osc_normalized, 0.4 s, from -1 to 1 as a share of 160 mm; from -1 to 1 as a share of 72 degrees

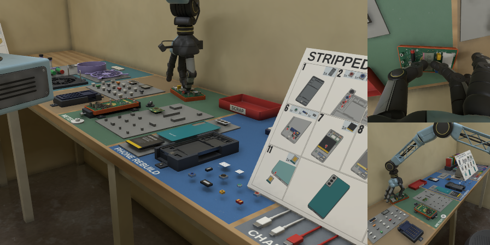R 915 68 46, 0 0 -100, 58 81 0, 5, tips 0 -14 176, 30 107 170, 0 14 178, -30 107 170. Camera -325 -747 390, 79 53 -32, 55 -83 -2

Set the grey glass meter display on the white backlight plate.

[0.002, 0.004, 0.004, 0.000, 0.000, 0.000, 1.00, 0.000, 0.000, 0.000, 0.000, -0.032, 0.020, 0.000, 0.000, 0.000, 0.000, -0.038, 0.021]
